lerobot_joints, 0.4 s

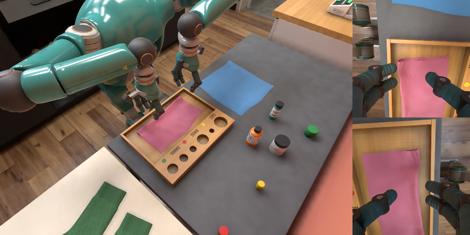R joints 122 88 -69 131 108 -92 -107, 401 -221 98, 1 0 -100, -100 3 -1, 40, tips 0 -29 145, 12 28 146, -12 28 147. L joints 147 41 -90 106 -66 78 91, 409 -40 100, 0 0 -100, 100 -3 0, 40, tips 0 29 146, 12 -28 146, -12 -28 147. Torso joints 294. Base. Camera 775 -507 654, -41 46 -79, 74 67 1
{"right_j1.pos": 121.8, "right_j2.pos": 88.4, "right_j3.pos": -69.4, "right_j4.pos": 131.1, "right_j5.pos": 108.2, "right_j6.pos": -91.5, "right_j7.pos": -106.8, "right_grip.pos": 32, "right_thumb_x.pos": 0.0, "right_thumb_y.pos": -28.9, "right_thumb_z.pos": 145.5, "right_index_x.pos": 11.5, "right_index_y.pos": 27.8, "right_index_z.pos": 146.3, "right_middle_x.pos": -11.5, "right_middle_y.pos": 28.0, "right_middle_z.pos": 146.7, "left_j1.pos": 146.6, "left_j2.pos": 41.2, "left_j3.pos": -90.3, "left_j4.pos": 106.4, "left_j5.pos": -66.3, "left_j6.pos": 78.2, "left_j7.pos": 90.6, "left_grip.pos": 32, "left_thumb_x.pos": 0.0, "left_thumb_y.pos": 29.1, "left_thumb_z.pos": 145.7, "left_index_x.pos": 11.5, "left_index_y.pos": -28.1, "left_index_z.pos": 146.2, "left_middle_x.pos": -11.5, "left_middle_y.pos": -27.6, "left_middle_z.pos": 146.6, "t1.pos": 294.0, "forward.pos": 0.0, "left.pos": 0.0, "turn_left.pos": 0.0}

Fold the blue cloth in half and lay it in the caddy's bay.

{"right_j1.pos": 125.8, "right_j2.pos": 70.2, "right_j3.pos": -70.4, "right_j4.pos": 122.1, "right_j5.pos": 106.8, "right_j6.pos": -93.3, "right_j7.pos": -96.2, "right_grip.pos": 31, "right_thumb_x.pos": 0.0, "right_thumb_y.pos": -29.3, "right_thumb_z.pos": 145.4, "right_index_x.pos": 11.5, "right_index_y.pos": 27.9, "right_index_z.pos": 146.2, "right_middle_x.pos": -11.5, "right_middle_y.pos": 28.3, "right_middle_z.pos": 146.6, "left_j1.pos": 144.0, "left_j2.pos": 56.1, "left_j3.pos": -90.7, "left_j4.pos": 112.6, "left_j5.pos": -67.6, "left_j6.pos": 81.0, "left_j7.pos": 81.1, "left_grip.pos": 32, "left_thumb_x.pos": 0.0, "left_thumb_y.pos": 29.2, "left_thumb_z.pos": 145.7, "left_index_x.pos": 11.5, "left_index_y.pos": -28.3, "left_index_z.pos": 146.2, "left_middle_x.pos": -11.5, "left_middle_y.pos": -27.8, "left_middle_z.pos": 146.5, "t1.pos": 294.3, "forward.pos": 0.2, "left.pos": 0.3, "turn_left.pos": 0.0}
